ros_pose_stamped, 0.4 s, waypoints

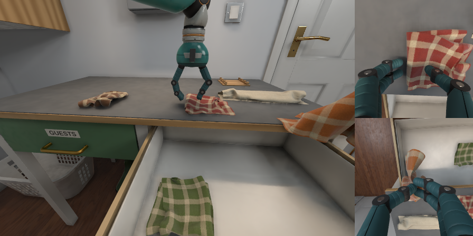R 395 -310 313, 0 0 -100, 1 100 0, 0, tips 0 -3 141, 12 7 145, -12 7 144. L 592 1 214, 0 0 -100, -1 -100 0, 41, tips 0 30 146, 12 -29 147, -12 -29 147. Base. Head 5 28. Camera 190 8 341, 88 8 -47, 9 -100 0
right_pose: {position: {x: 0.3953, y: -0.3101, z: 0.3126}, orientation: {x: 0.006, y: 1.000, z: 0.000, w: 0.002}}
right_gripper: {position: 0.0000}
right_thumb: {thumb_x: 0.0000, thumb_y: -0.0029, thumb_z: 0.1413}
right_index: {index_x: 0.0115, index_y: 0.0067, index_z: 0.1445}
right_middle: {middle_x: -0.0115, middle_y: 0.0067, middle_z: 0.1443}
left_pose: {position: {x: 0.5916, y: 0.0007, z: 0.2139}, orientation: {x: -1.000, y: 0.006, z: -0.002, w: 0.001}}
left_gripper: {position: 0.0411}
left_thumb: {thumb_x: 0.0000, thumb_y: 0.0296, thumb_z: 0.1455}
left_index: {index_x: 0.0115, index_y: -0.0287, index_z: 0.1466}
left_middle: {middle_x: -0.0115, middle_y: -0.0286, middle_z: 0.1467}
base: {forward: 0.0000, left: 0.0000, turn_left: 0.000}
head: {pan: 0.087, tilt: 0.488}

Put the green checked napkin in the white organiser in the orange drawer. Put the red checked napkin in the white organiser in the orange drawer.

right_thumb: {thumb_x: 0.0000, thumb_y: 0.0116, thumb_z: 0.1329}
right_index: {index_x: 0.0115, index_y: -0.0073, index_z: 0.1374}
right_middle: {middle_x: -0.0115, middle_y: -0.0074, middle_z: 0.1373}
left_pose: {position: {x: 0.5917, y: 0.0008, z: 0.1953}, orientation: {x: -1.000, y: 0.006, z: -0.003, w: 0.001}}
left_gripper: {position: 0.0414}
left_thumb: {thumb_x: 0.0000, thumb_y: 0.0289, thumb_z: 0.1461}
left_index: {index_x: 0.0115, index_y: -0.0289, index_z: 0.1466}
left_middle: {middle_x: -0.0115, middle_y: -0.0289, middle_z: 0.1467}
base: {forward: 0.0000, left: 0.0001, turn_left: 0.000}
head: {pan: 0.086, tilt: 0.488}
